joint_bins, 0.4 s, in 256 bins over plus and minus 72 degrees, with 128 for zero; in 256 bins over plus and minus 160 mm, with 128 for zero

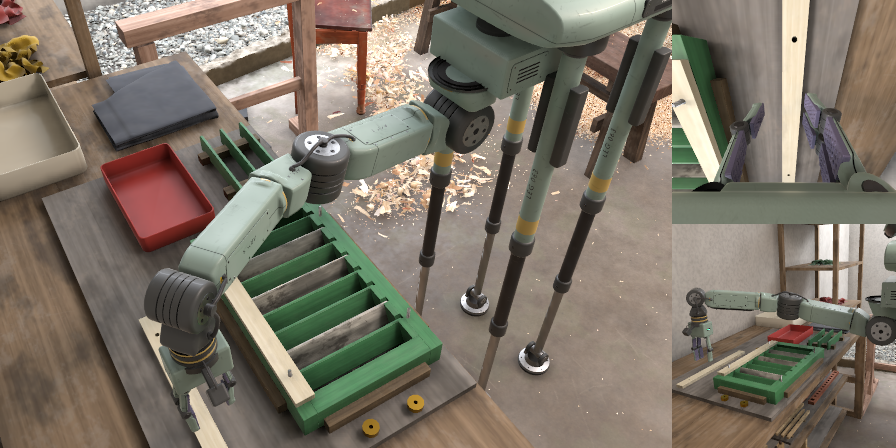R joints -2 101 -93 33 -81 97 -53, 891 222 102, 1 0 -100, 100 -3 1, 50. Torso joints 587. Base. Camera 1007 747 981, -39 -59 -71, -83 56 0

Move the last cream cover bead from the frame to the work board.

158 134 136 183 135 127 154 107 128 128 128 128
